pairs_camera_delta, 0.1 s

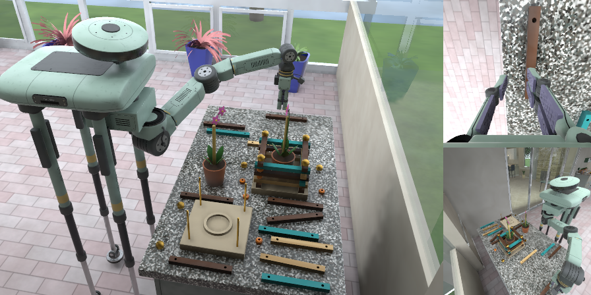R 282 -204 1804, 0 81 59, -19 58 -79, 35. Base. Camera 967, 0 -81 -59

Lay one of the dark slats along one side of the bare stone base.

position x=+0 y=+0 z=+0 rotation rx=+0.0 ry=+0.0 rz=+0.0 | base forward=+16 left=-16 turn_left=-0.1
